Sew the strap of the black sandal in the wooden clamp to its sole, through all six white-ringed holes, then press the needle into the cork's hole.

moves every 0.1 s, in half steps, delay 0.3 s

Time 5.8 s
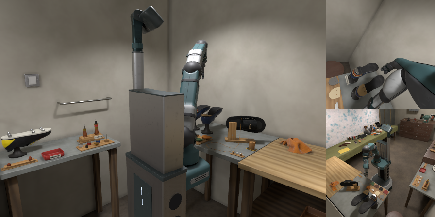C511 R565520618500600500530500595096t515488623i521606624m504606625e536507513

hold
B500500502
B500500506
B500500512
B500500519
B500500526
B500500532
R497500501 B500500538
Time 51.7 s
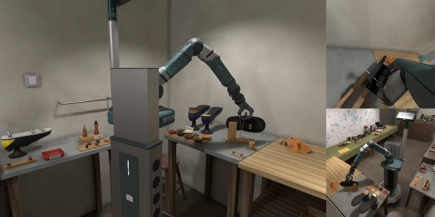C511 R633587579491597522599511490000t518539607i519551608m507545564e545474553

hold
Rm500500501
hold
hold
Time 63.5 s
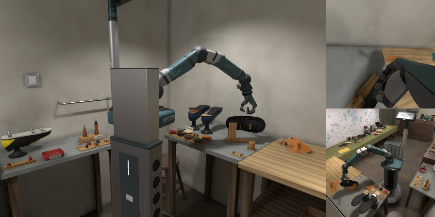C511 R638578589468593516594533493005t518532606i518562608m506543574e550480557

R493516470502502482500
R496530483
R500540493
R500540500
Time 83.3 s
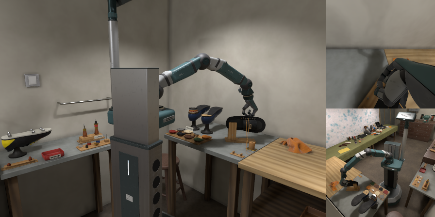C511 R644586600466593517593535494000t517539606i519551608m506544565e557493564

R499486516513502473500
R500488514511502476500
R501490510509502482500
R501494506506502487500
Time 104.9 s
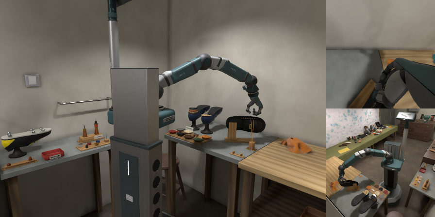C511 R649583591464592515593537493005t518532607i518562608m506543574e559495560

hold
hold
hold
hold
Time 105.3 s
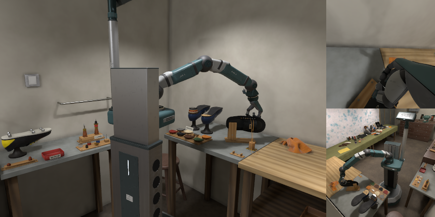C511 R649588591465593515593536493005t518532607i518562608m506543574e560497560

Rt500505500i501494500
hold
Ri501494500
Ri500494499
Ri500495499
Rt500502500
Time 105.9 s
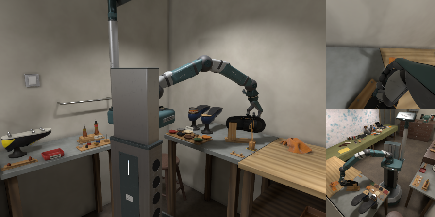C511 R649588591465593515593536493000t518537607i519556609m506543574e560496560

R501498503t500503500
R501496506t500501499
R503494514t500502498i501496498m500500498
R505494525t500502497i501496497m500500497
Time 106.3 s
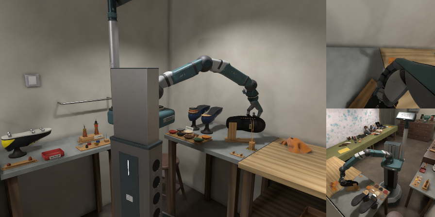C511 R649588591465593515593536493000t518538607i519552608m506543574e560497560

R506496532502500501500t501504498i501495498m500500497
R506500535m500500497
R505500529502500497500m500500497
R503496521504502491500m500500497
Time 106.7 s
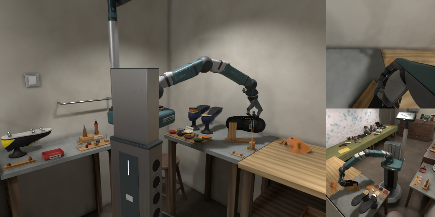C511 R650586595465592515593537493000t518538606i520551607m506543571e561498562

R502490515506502483500m500500497
R500488514508502477500
R499488516510502473500m500500497
R499486516511502472500
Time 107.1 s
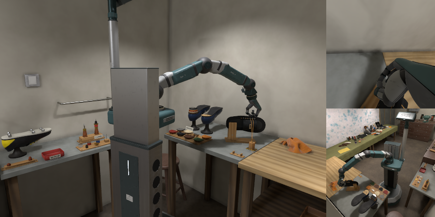C511 R651586600470594518595531494000t518538606i520550608m506543568e559497563

R500488514512502474500
R501492510509502479500m500501498
R501496506506502487500
R501496503
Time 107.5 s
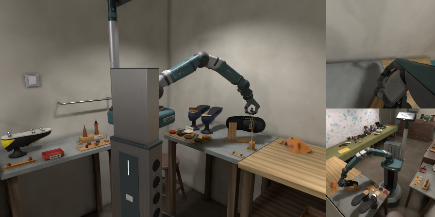C511 R651583604489596526599513494000t518538606i520550608m506543565e555489563

hold
hold
hold
R503504499498500506500
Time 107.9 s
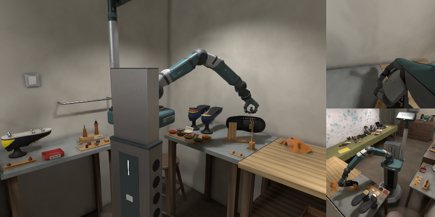C511 R652582604494596529599508494000t518538606i520550608m506544563e553487563

R506506499495500511500
R509510497491500521500
R512512493490500527500
R514512493489500531500
R513512494491500530500
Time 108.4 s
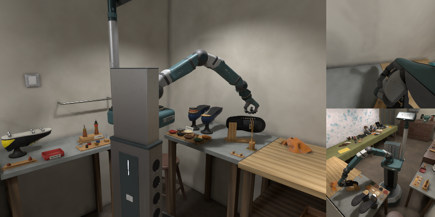C511 R652583604489596527599513494000t518538606i520550608m506544563e556490564

R510510495492498523500
R505506496495498516500
hold
hold
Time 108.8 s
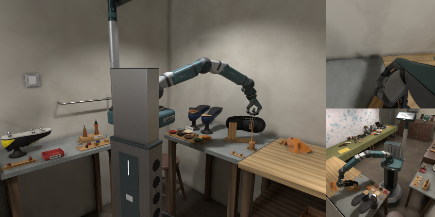C511 R654586603469593519594533492000t518538606i520550608m506544563e562504565

R500500500500500500500
hold
hold
hold
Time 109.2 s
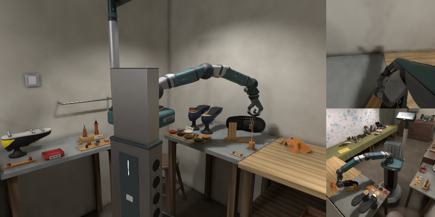C511 R654586602465592517593537492000t518538606i520550608m506544563e563507565

R499500494499500502500
R498500492
R498500489
R498500489
